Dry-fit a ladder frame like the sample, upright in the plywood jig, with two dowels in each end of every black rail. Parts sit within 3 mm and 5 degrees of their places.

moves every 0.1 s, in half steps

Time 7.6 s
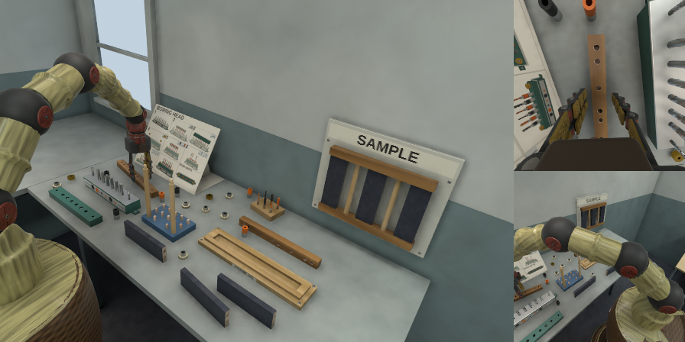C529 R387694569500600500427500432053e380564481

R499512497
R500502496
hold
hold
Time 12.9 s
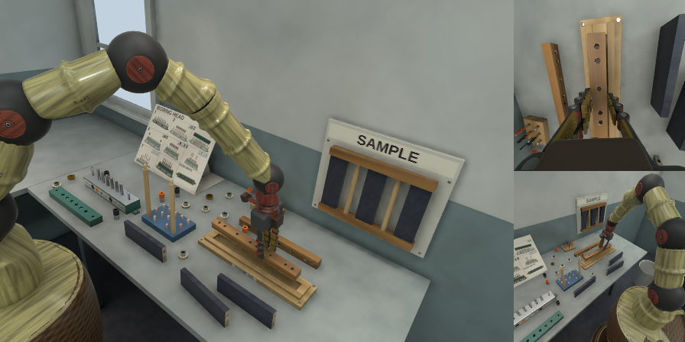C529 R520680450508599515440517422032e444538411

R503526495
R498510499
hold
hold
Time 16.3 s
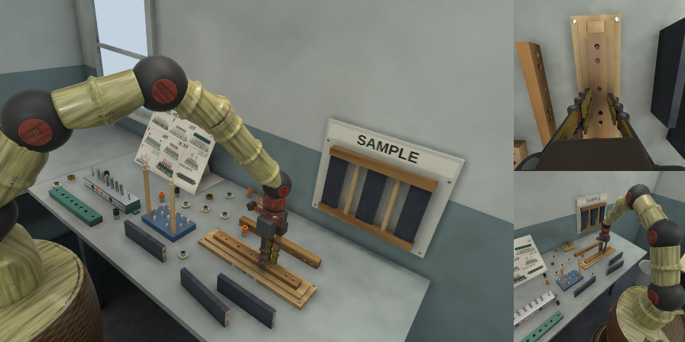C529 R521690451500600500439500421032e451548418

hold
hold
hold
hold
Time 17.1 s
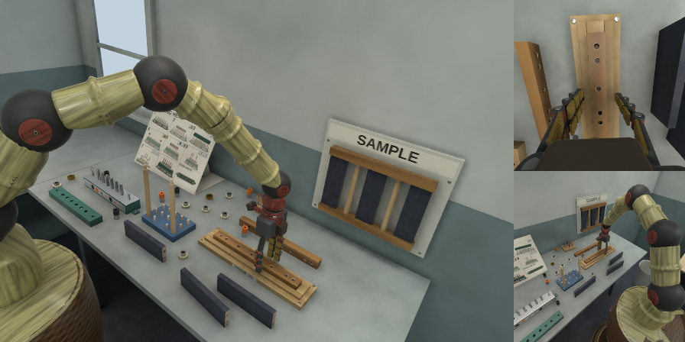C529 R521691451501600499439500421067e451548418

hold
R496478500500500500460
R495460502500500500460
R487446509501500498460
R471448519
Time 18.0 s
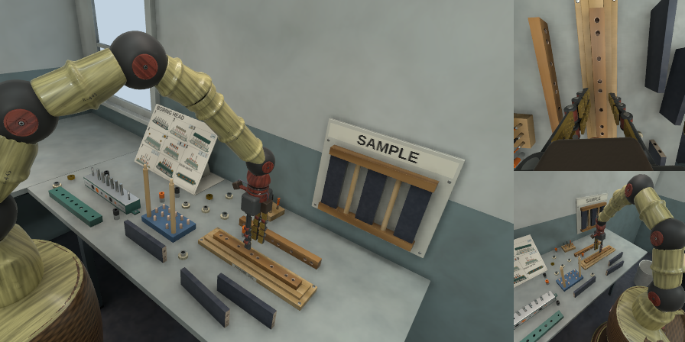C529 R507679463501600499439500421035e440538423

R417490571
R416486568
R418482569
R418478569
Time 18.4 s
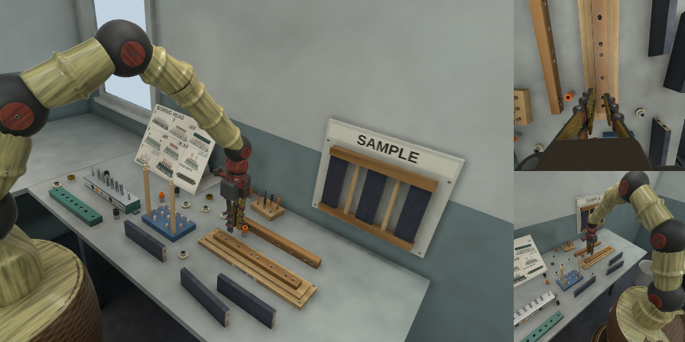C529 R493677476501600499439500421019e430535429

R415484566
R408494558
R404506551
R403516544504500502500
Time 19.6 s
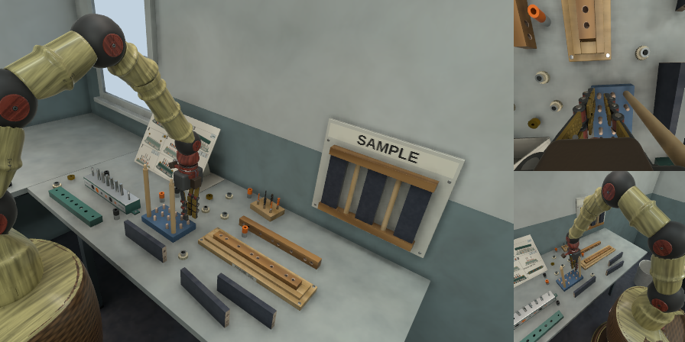C529 R452686498500600500439500421019e414535443

hold
hold
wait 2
R502496496
R504498497
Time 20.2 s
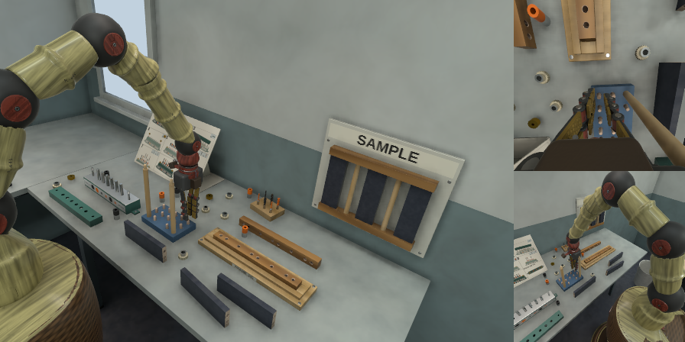C529 R452686498500600500439501421019e414535443

hold
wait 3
R499496497
hold
hold
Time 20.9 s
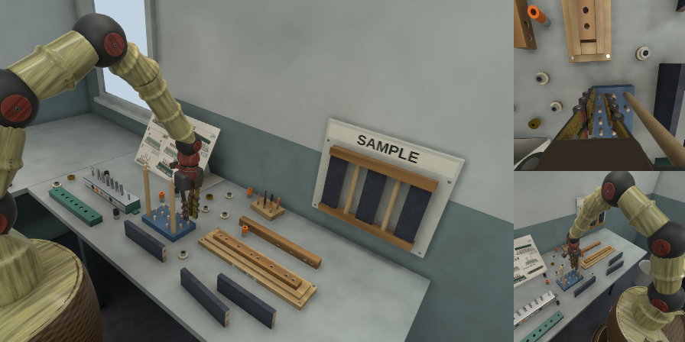C529 R452686498500600500439501421019e414535443

R498512499
R498526499
R498530499
R500520500
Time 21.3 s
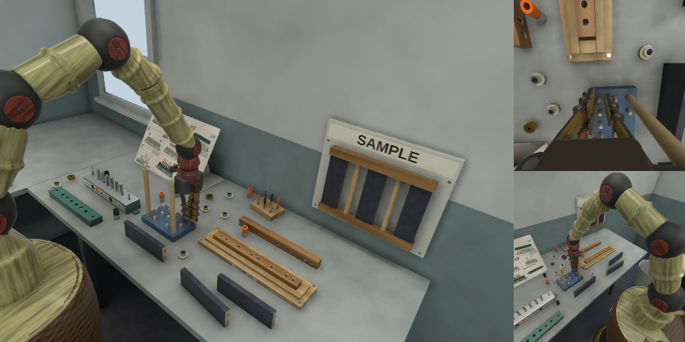C529 R452691499500600500439500421019e415538445

R499508497
hold
R499496497
hold
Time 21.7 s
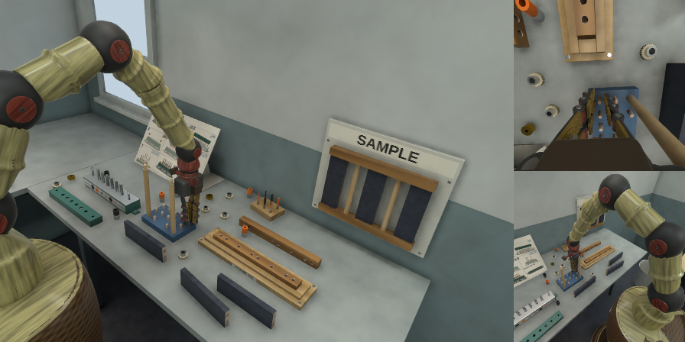C529 R452692498500600500439501421019e416538446

hold
hold
R499496497500500500489
hold
hold
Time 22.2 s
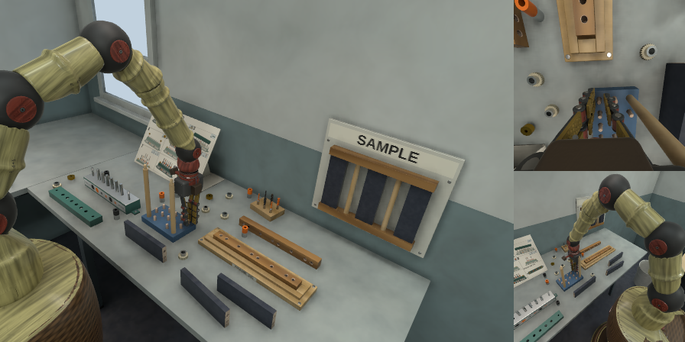C529 R452692498500600500439500421018e416538446

hold
hold
hold
hold
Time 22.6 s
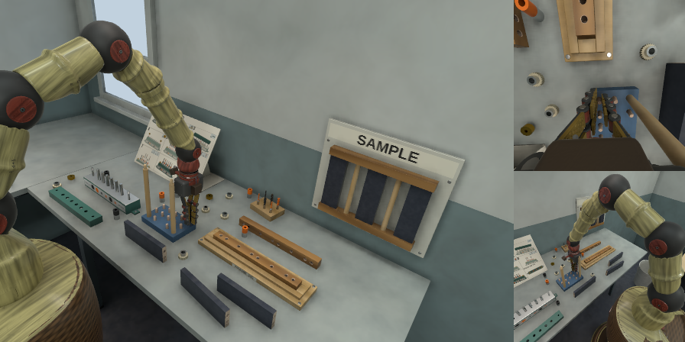C529 R452692498500600500439500421009e416538446

hold
R501496498500500500497
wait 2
R498498499
hold
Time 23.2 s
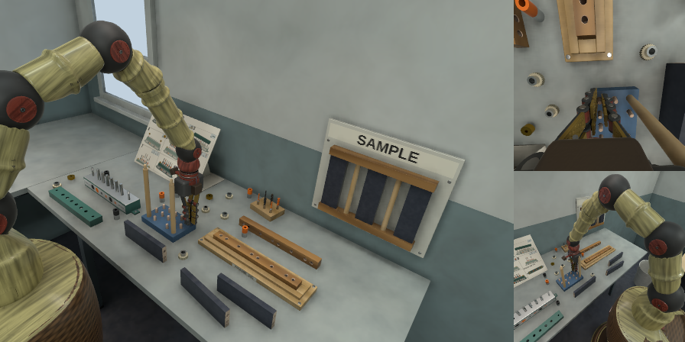C529 R452692498500600500439500421009e416539446

hold
hold
R499478497
R501456498500498500500
R507430499500488500500
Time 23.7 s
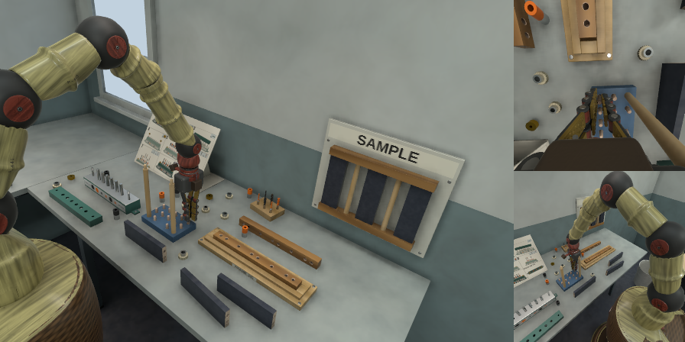C529 R452687499500600500440500420009e415536444

R512422497500476500500
R527432500500456500500
R538452499499438502500
R546472491499430502500
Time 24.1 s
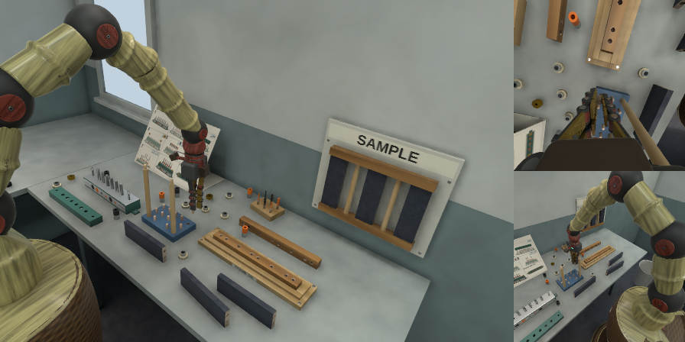C529 R458675498500600500471500404009e414530439

R553476481500430500500
R563474457500430500500
R575468436500430500500
R581476428500430500500
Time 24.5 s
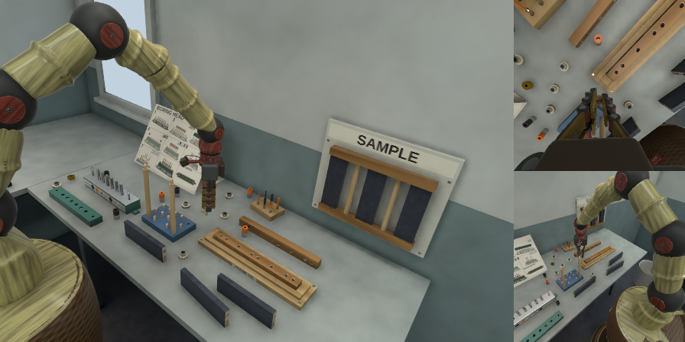C529 R472670489500600501520501402009e419529433

R582490431498430499500
R575512445498430499500
R561528461499432497500
R538540476501440498500
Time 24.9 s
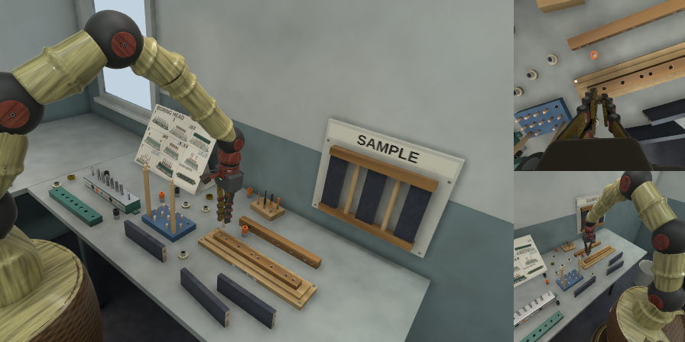C529 R486672480499600500559501420009e427531429

R518544486501450498500
R503538493499466497500
R499528497499480497500
R498512499
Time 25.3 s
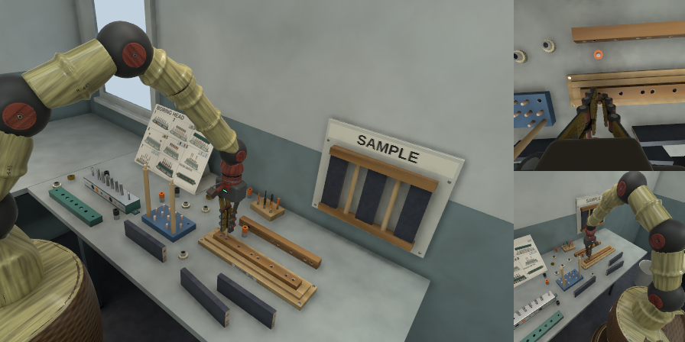C529 R489681478500600500579500439009e431536430

R498502499500496500500
hold
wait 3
R496498500
hold
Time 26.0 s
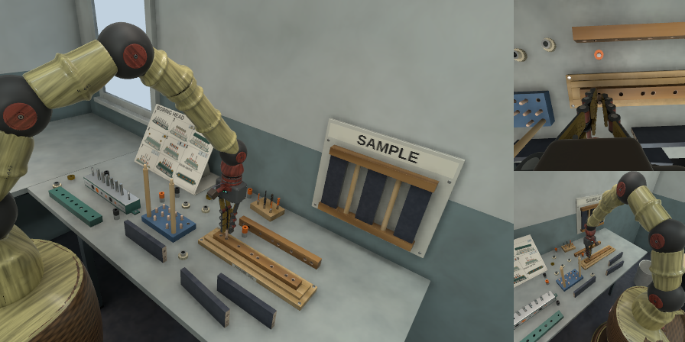C529 R489682478500600500580500440009e432537431

R496496500
hold
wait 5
R498500499
R498504499
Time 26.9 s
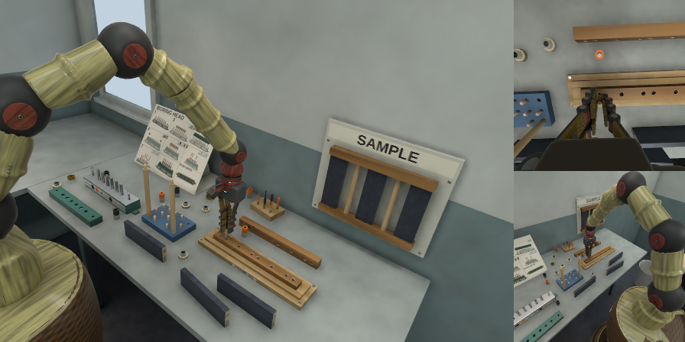C529 R488682478500600500580500439009e431537431

R498508499
R498508499
R498508499
R498506499
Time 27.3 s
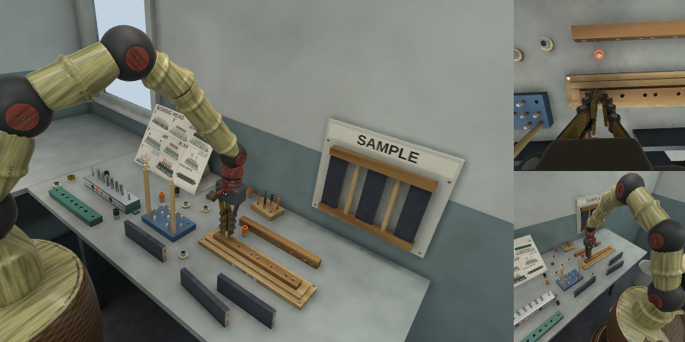C529 R489684478500600500580500439009e432538431

R496508498
R498506499
R496508498
R498508499
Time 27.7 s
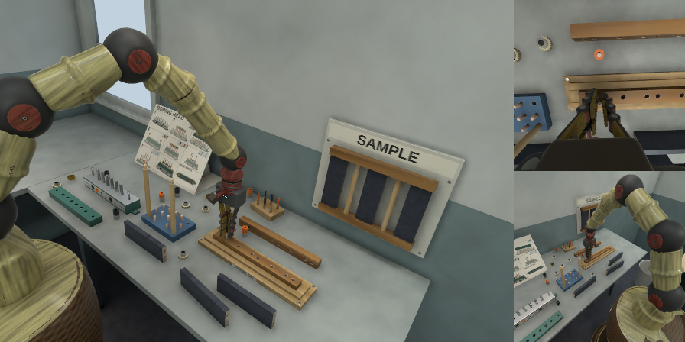C529 R489686478500600500580500439009e433539432

R496506498
hold
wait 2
R498496499500500500509
hold
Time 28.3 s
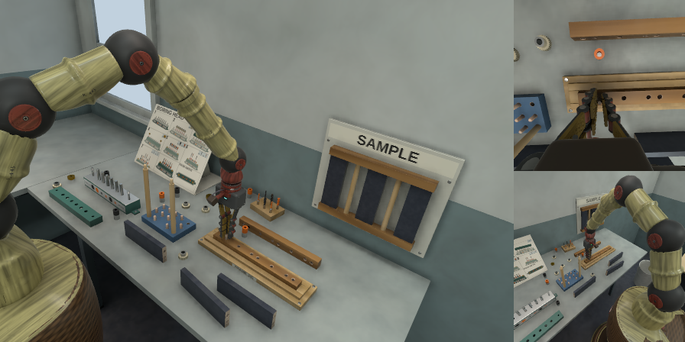C529 R489687478500600500580500439009e434540432

hold
hold
hold
hold
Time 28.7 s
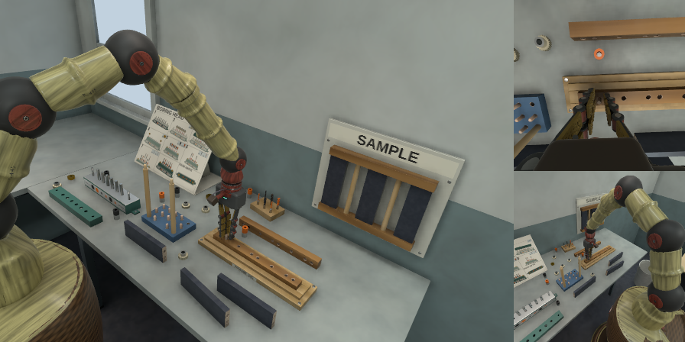C529 R489687478500600500580500439018e434540432

hold
hold
R496478498
R493458501
R475440515
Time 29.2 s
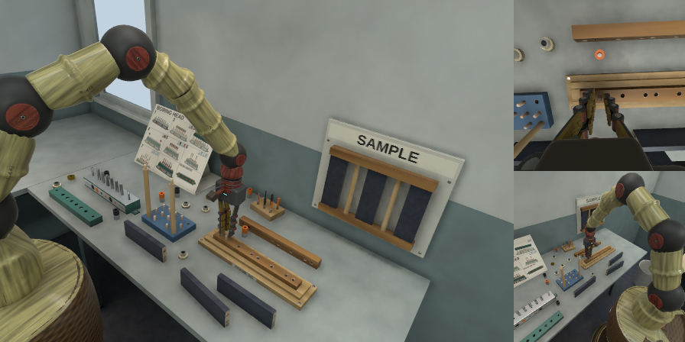C529 R488682478500600500580500439018e432538431

R451440532
R426452551
R409470560
R400488565
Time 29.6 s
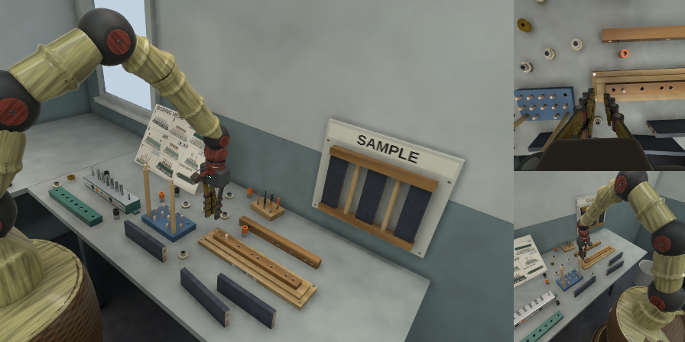C529 R473674489500600500580500439018e422531433

R400500565
R399506562
R399510562
R402516559
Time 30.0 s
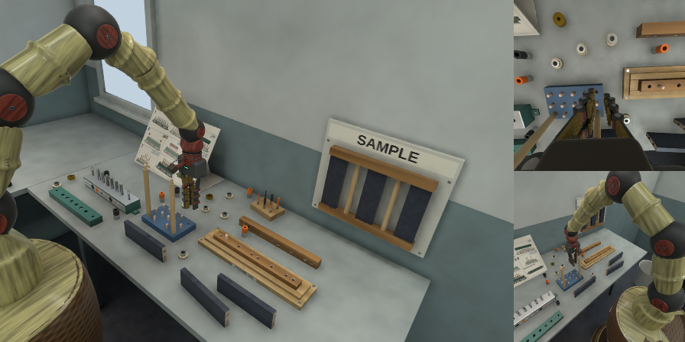C529 R452676503500600500580499439018e412531440

R409524556502500501500
R428534543
R450538529
R476534513
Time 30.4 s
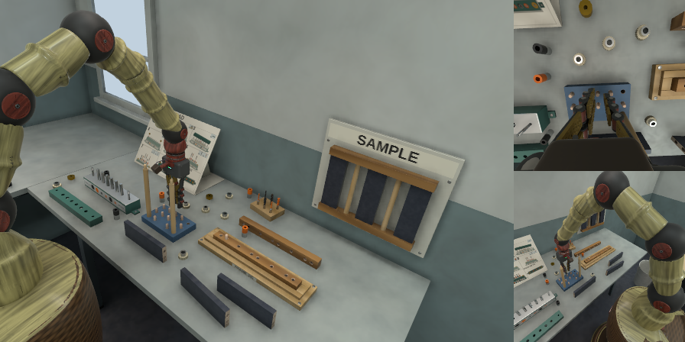C529 R438684511501600500580499439018e406534448

R492524503
R499510497
hold
hold
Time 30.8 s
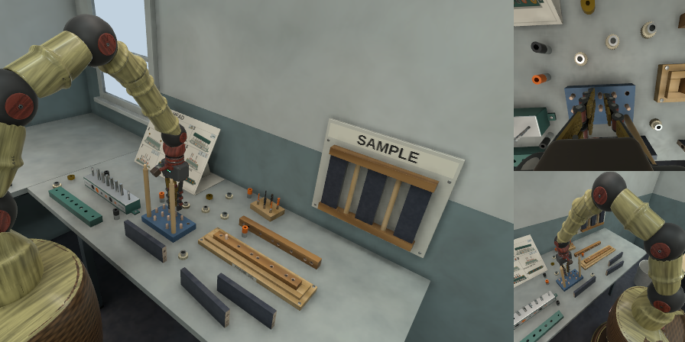C529 R438686511500600500580500439018e406536450

hold
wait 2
R504498497
R504498495
hold
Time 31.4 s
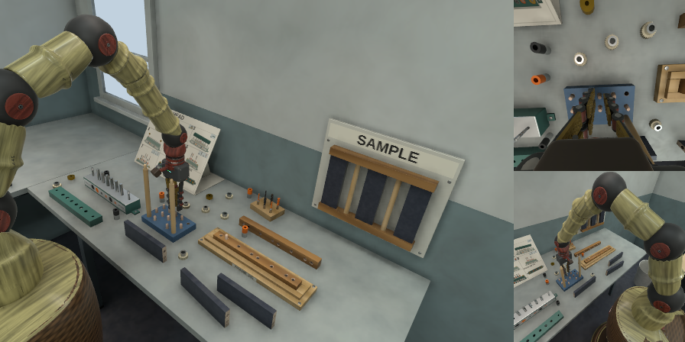C529 R438686511500600500580500439018e407537450

hold
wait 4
R501512498
R503526499
R501530498
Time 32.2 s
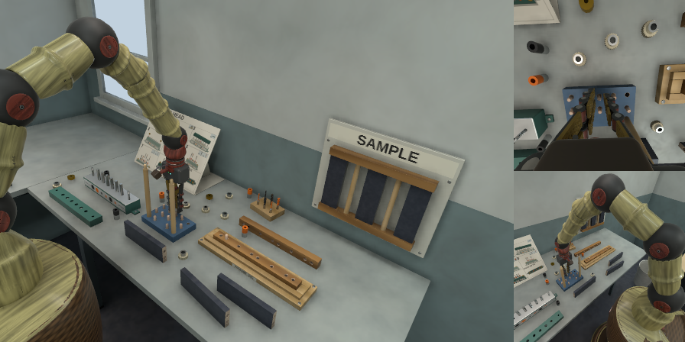C529 R438689511500600500580500439018e407539451

R503520499
R501508498
hold
R499496497
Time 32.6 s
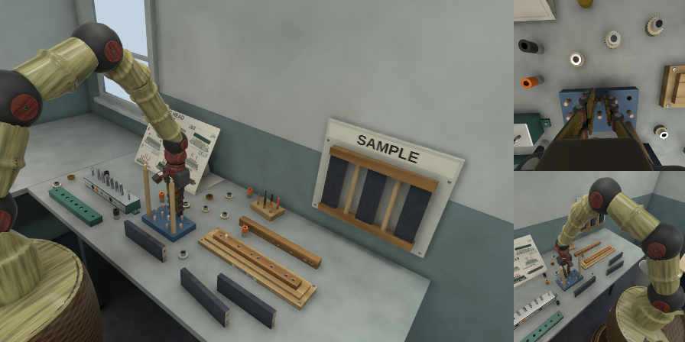C529 R438692511500600500580500439018e408540452

hold
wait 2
R501496498500500500489
hold
hold
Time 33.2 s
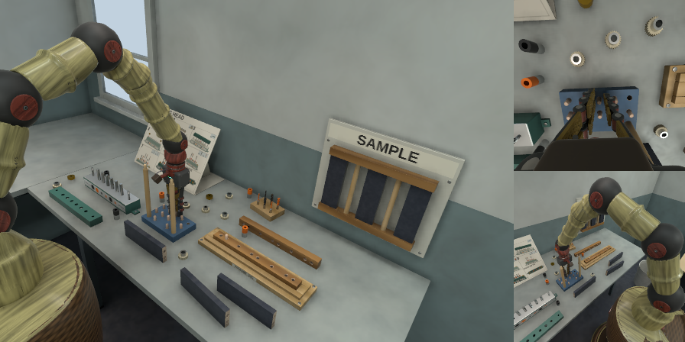C529 R438692511500600500580500439018e408540452

hold
hold
hold
hold
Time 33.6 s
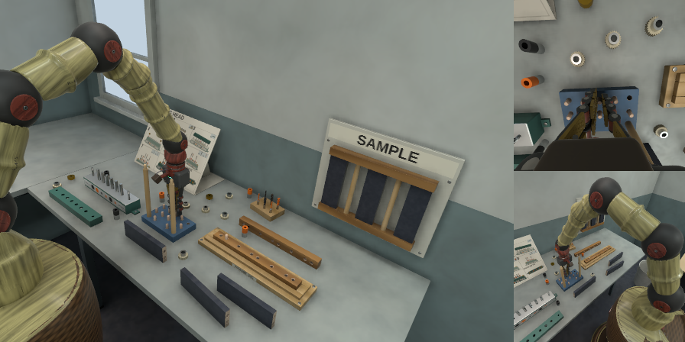C529 R438692511500600500580500439009e408540452

R501498498500500500497
hold
hold
R499478497
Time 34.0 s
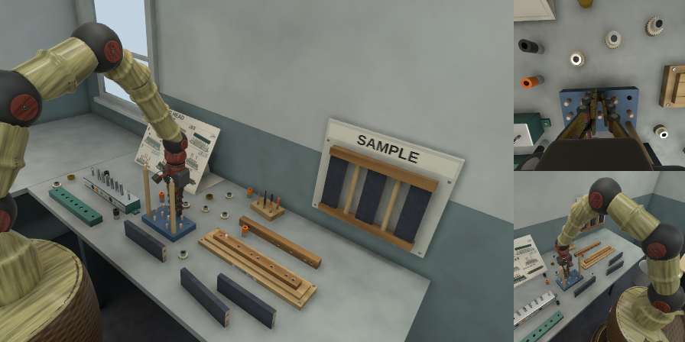C529 R438692511500600500580500439009e408540452

R502458496
R511436492502492501500
R522428482500482500500
R547428467500480500500
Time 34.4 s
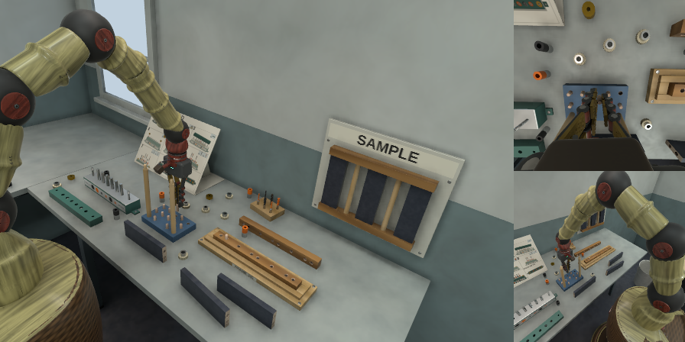C529 R441680509500600501584500446009e407534447

R569436453500480500500
R588450442500482500500
R592464438499482502500
R596478435498478499500
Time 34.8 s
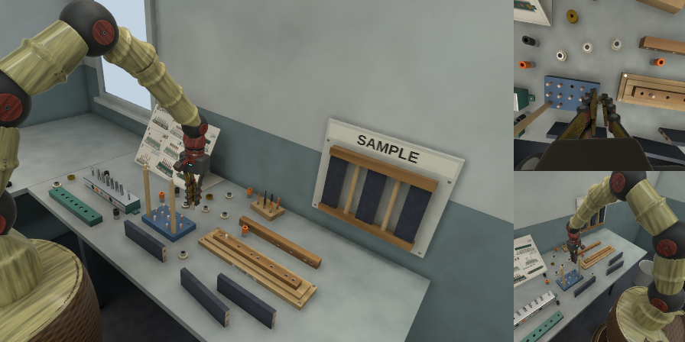C529 R459671498499600501591501457009e412528437

R596492435498474499500
R591510435498474499500
R585526439498474499500
R568538451499476497500
